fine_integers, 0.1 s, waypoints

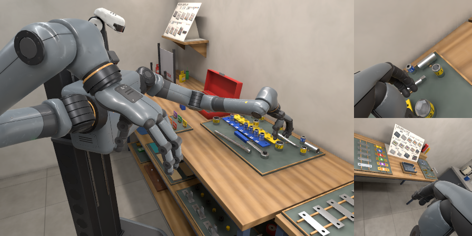R 423 -399 1198, 0 0 -100, 100 0 0, 96, tips 17 -13 122, 29 106 123, 6 107 125, -18 107 121. L 698 352 885, -1 -2 -100, -70 -71 2, 47, tips 16 -15 124, 26 -79 125, 6 -79 124, -13 -40 66. Base. Camera 621 -750 1453, -33 85 -42, 94 35 -2
42314,-39856,119825,-22256,-22164,57,9600,1685,-1271,12193,2906,10597,12349,560,10701,12461,-1797,10680,12108,69824,35205,88496,28875,-11778,-39,4697,1639,-1520,12379,2643,-7867,12488,560,-7866,12439,-1311,-4016,6619,0,0,0

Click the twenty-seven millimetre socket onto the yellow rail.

42276,-39901,119889,-22211,-22214,6,9600,1682,-1267,12195,2905,10593,12350,560,10697,12462,-1797,10676,12109,69802,35190,84752,28837,-11846,-46,3529,1639,-2220,12379,2641,-7341,12488,560,-7367,12439,-1337,-4080,6550,2,2,0
